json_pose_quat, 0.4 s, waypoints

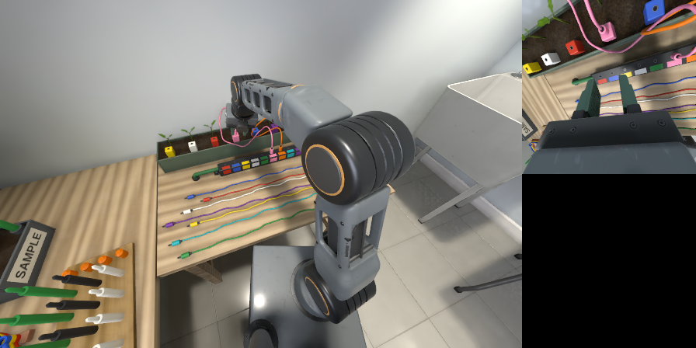R 518 257 201, 31 24 -92, 19 -96 -19, 32. Base. Head 1 53. Camera 14 168 603, 60 1 -80, 2 -100 0
{"arm": {"position": [0.518, 0.257, 0.201], "rotation": [0.110, -0.977, -0.080, -0.167], "gripper": 0.032}, "base": [0.000, 0.000, 0.000], "head": [0.017, 0.924]}

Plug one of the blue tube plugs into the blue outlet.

{"arm": {"position": [0.463, 0.270, 0.222], "rotation": [0.157, -0.985, 0.034, -0.061]}}
